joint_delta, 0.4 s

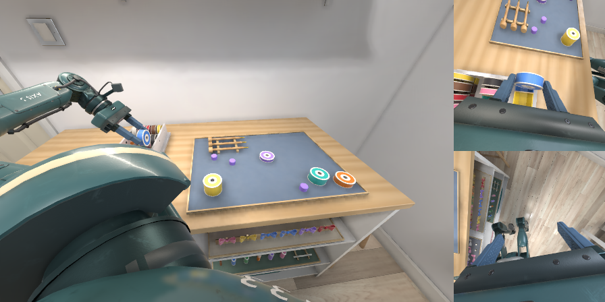R joints -15 136 42 92 -43 103 -149, 379 -295 1107, 0 0 -100, 0 -100 0, 110. L joints 81 134 -80 90 -43 87 98, 159 600 907, 50 -41 -76, -63 -78 0, 56. Torso joints 237. Base. Head 49 37. Camera 86 66 1179, 53 60 -60, 75 -66 0

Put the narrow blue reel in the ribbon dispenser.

R500499499503499498501500 L519516480510501475520490 T502 B500500500
